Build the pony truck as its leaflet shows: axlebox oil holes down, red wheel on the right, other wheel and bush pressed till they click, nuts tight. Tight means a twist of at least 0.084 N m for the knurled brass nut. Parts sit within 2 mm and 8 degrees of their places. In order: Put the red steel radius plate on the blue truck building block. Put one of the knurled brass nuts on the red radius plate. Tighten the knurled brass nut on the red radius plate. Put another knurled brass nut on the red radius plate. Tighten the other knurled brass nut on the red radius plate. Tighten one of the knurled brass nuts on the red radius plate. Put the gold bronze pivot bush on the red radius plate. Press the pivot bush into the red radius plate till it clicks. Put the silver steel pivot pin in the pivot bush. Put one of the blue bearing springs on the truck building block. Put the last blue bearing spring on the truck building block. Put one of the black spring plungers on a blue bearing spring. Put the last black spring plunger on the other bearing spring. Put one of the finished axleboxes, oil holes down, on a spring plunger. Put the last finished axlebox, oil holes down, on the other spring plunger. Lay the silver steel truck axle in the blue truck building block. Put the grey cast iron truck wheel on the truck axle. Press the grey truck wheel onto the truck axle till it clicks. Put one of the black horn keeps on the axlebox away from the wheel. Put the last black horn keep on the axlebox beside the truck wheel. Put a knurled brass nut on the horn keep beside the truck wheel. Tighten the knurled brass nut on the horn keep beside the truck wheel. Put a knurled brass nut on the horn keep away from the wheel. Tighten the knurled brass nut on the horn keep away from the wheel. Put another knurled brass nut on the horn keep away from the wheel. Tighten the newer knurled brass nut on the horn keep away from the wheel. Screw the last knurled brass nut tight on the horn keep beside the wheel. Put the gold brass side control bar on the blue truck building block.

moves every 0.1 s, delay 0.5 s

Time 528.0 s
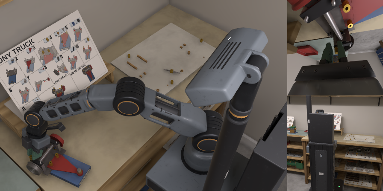C549 R399773413477594475576501434017e490697420

R514508519
R502504510
R487496493
R481491480
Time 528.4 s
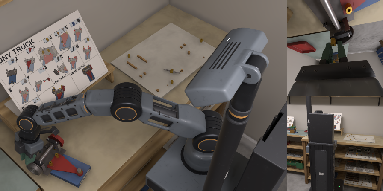C549 R395771407476594475575502434017e488700417

R486491481
R500496491
R514505507
R520510519
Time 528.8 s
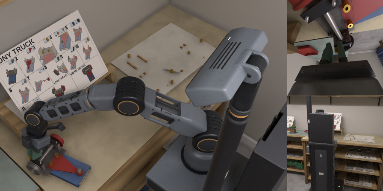C549 R399773413477594475576501435017e490697420

R514510520
R502504511
R487495493
R480490480
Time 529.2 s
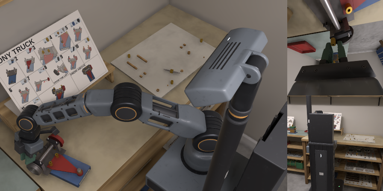C549 R395770407476594475575502434017e488700417

R486491481
R499497490
R513505507
R519509520
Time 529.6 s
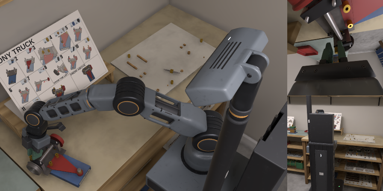C549 R399773413477594475576501435017e490697420

R514508519
R502504511
R487495493
R480490481
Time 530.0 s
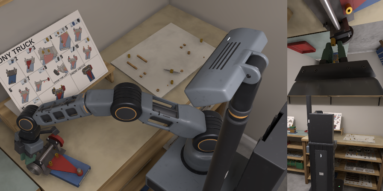C549 R395771407477594475575501434017e488700417

R485491483
R497497493
R505501503
R508503508
